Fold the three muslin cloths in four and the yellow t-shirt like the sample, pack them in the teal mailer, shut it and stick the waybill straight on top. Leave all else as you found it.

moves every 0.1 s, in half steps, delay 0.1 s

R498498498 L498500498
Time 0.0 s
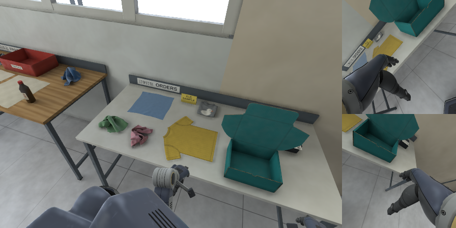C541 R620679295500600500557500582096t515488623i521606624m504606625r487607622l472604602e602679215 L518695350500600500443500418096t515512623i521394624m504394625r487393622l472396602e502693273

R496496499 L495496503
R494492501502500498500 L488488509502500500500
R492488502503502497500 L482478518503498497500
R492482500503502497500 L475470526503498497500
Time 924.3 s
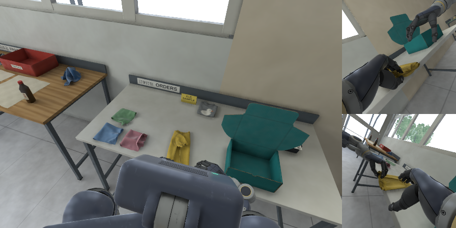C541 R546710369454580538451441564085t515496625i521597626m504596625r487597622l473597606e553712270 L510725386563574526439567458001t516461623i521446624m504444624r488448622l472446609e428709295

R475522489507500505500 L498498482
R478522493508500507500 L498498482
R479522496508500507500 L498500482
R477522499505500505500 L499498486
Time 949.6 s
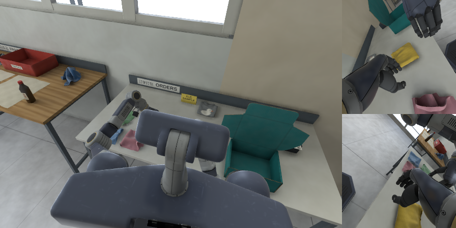C541 R505696397500600500402500522034t515523624i521571625m504571625r487572622l472574610e559700350 L481694443500600500400500504033t515478625i521429626m504429625r488428621l473426609e420664383

B504518496
B506526494
B508533492
B509539491
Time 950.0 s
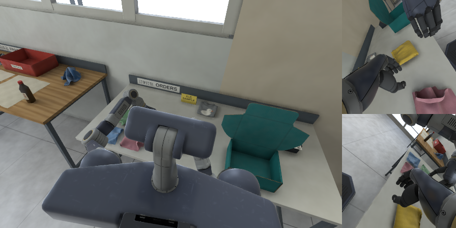C541 R499696400500600500403499523034t515523624i521571625m504571625r487572622l472574610e552700352 L475693446500600500400500505033t515478625i521429626m504429625r488428621l473426609e415664387

R498500498 B511545490
B512550489
B513555488
B514559487
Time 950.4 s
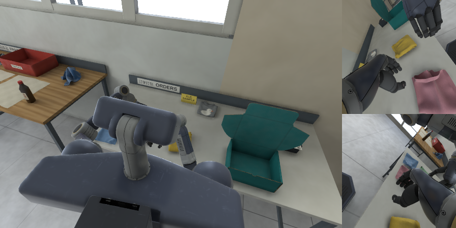C541 R480696409500600500404500527034t515523624i521571625m504571625r487572622l472574610e530700360 L458693456500600500400500509033t515478625i521429626m504429625r488428621l473426609e394664400

B515562486
L500500498 B515564485
B516566485
B516566485
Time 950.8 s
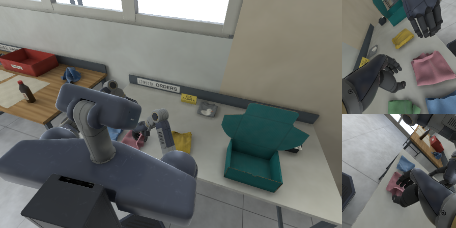C541 R458696421500600500405500531034t515523624i521571625m504572625r487572622l472574610e506700369 L438694469500600500401500514033t515478625i521429626m504429625r488428621l473426609e372664415

B516566485
B516566485
B515564486
B514561487
